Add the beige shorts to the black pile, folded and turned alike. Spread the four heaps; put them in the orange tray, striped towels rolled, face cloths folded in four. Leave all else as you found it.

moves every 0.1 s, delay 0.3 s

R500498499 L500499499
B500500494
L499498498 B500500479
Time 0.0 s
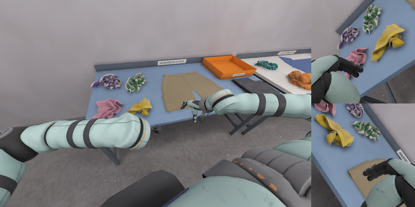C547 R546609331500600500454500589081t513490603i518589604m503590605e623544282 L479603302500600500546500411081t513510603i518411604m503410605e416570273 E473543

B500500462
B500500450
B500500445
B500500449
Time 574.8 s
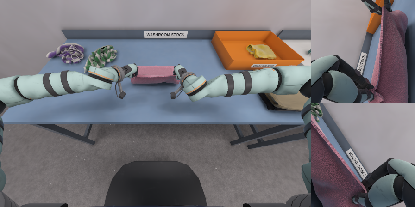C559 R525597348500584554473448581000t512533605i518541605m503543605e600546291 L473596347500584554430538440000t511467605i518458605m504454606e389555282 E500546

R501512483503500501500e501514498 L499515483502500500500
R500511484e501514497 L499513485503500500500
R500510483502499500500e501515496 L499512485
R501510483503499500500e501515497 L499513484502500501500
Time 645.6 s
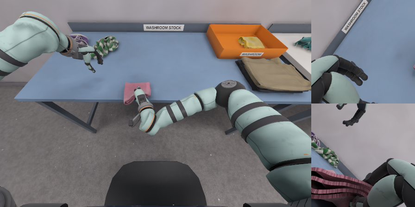C559 R477608331478568570479427565005t513525605i518542605m504542606e560570300 L432580347500600500474500403044t513489605i518432606m503432605e378549269 E500546

R503471509486500495500e506462507
R503470510486500495500i496474484e506464505
R503471510486500496500e505465503
R505471509486500496500
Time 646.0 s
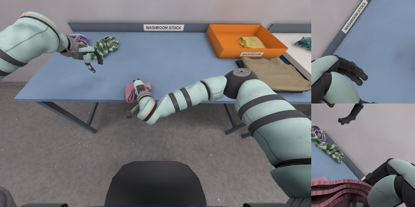C559 R477599334481579559476439575005t513524605i518541605m504542606e562561302 L432580347500600500474500403044t513489605i518432606m503432605e378549269 E500546

R514471507487501496500
R523471505488503497500
R527472504489504497500
R527472504489504497500
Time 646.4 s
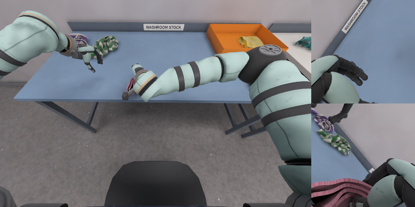C559 R479587338487591540472458586005t513524605i518541605m504541606e565545303 L432580347500600500474500403044t513489605i518432606m503432605e378549269 E500546

R527472504489503497500
R527473505489503497500
R527473505489504497500m501485491
R525475504489503497500
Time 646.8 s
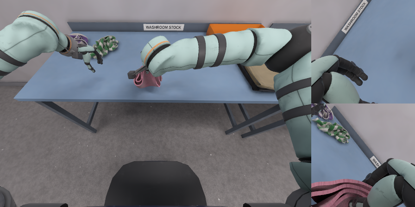C559 R489577339492596527475472593005t512524605i518541605m504541605e573534301 L432580347500600500474500403044t513489605i518432606m503432605e378549269 E500546

R515484502493502498500t506544476
R506493500
hold
hold
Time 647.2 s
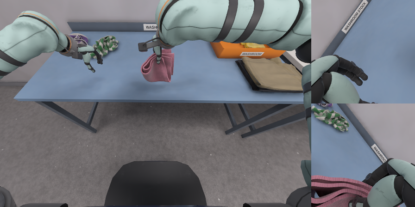C559 R502565341497600509479490597004t512523605i518540605m504540605e581525297 L432580347500600500474500403044t513489605i518432606m503432605e378549269 E500546

hold
hold
hold
hold
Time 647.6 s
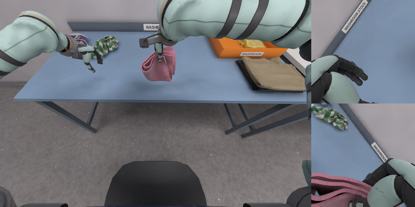C559 R502565341498600509480491598004t512523605i518540605m504540605e581524297 L432580347500600500474500403044t513489605i518432606m503432605e378549269 E500546

hold
hold
hold
hold
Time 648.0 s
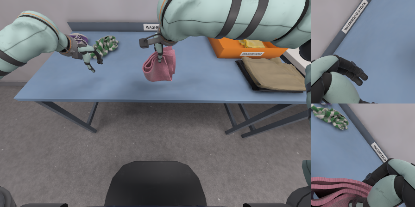C559 R502565341498600509480491597004t512523605i518540605m504540605e581524297 L432580347500600500474500403044t513489605i518432606m503432605e378549269 E500546

hold
hold
hold
hold
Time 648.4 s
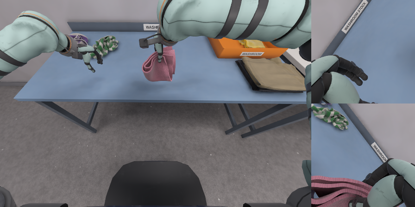C559 R502565341498600509480491597004t512523605i518540605m504540605e581524297 L432580347500600500474500403044t513489605i518432606m503432605e378549269 E500546

hold
hold
hold
hold
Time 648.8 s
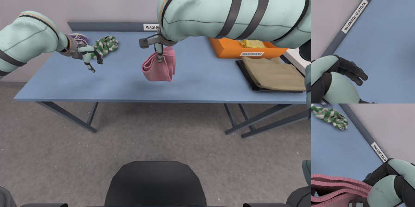C559 R502565341498600509480491597004t512523605i518540605m504540605e581524297 L432580347500600500474500403044t513489605i518432606m503432605e378549269 E500546

hold
R520495499500503500500i496475484
R539490499500506500500
R547488498499507500500
R547488498499507500500
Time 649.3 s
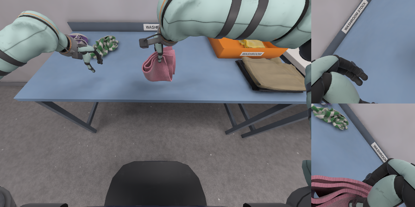C559 R502565341498600509480491597004t512523605i518540605m504540605e581524297 L432580347500600500474500403044t513489605i518432606m503432605e378549269 E500546

R546489498500507499500
R545489499500507499500 L500499499
R545489499499507500500
R545490498499507500500
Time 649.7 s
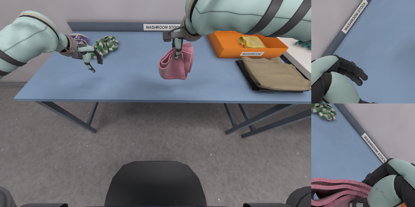C559 R520561342498600509489491599004t512524605i518540605m504540605e595522290 L432580347500600500474500403044t513489605i518432606m503432605e377549269 E500546

R543492497500507499500
R540495495500508499500
R539497495499509500500
R539497495499509500500
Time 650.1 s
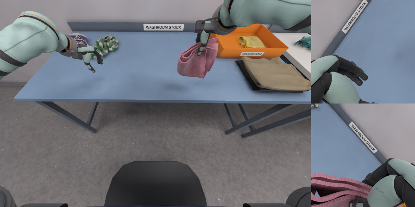C559 R541557341499600509500491600004t512524605i518540605m504540606e608521279 L432580347500600500474500403044t513489605i518432606m503432605e378549269 E500546

R539497494500509499500
R539497494500509499500
R539497495500508500500
R536497495499508500500
